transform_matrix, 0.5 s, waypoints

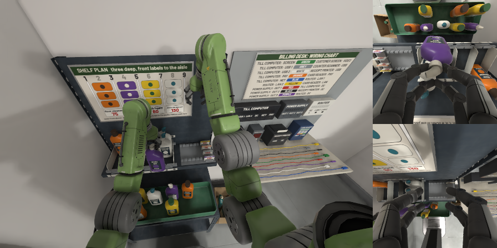R 647 -115 1386, 40 6 -91, 0 -100 -6, 45, tips 18 -30 147, 18 30 146, -18 30 147, -18 -30 147. L 553 119 1196, 22 -1 -97, 4 100 -1, 20, tips 19 19 146, 18 -17 146, -18 -5 145, -18 5 145. Base. Camera 119 -9 1692, 75 -8 -65, -11 -99 0
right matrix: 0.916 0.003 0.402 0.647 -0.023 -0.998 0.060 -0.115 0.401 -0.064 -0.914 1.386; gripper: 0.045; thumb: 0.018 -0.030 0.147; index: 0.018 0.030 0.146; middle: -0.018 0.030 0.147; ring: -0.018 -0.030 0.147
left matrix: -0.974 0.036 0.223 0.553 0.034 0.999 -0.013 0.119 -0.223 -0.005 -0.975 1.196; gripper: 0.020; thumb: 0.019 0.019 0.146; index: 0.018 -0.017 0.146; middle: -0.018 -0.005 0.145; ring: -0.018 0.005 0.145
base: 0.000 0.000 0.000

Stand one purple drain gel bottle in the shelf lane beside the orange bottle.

right matrix: 0.916 0.003 0.401 0.648 -0.023 -0.998 0.060 -0.115 0.400 -0.065 -0.914 1.386
left matrix: -0.976 0.012 0.219 0.677 0.012 1.000 -0.005 0.233 -0.219 -0.002 -0.976 1.225; gripper: 0.005; thumb: 0.018 -0.003 0.136; index: 0.018 0.016 0.128; middle: -0.018 0.024 0.126; ring: -0.018 -0.025 0.126
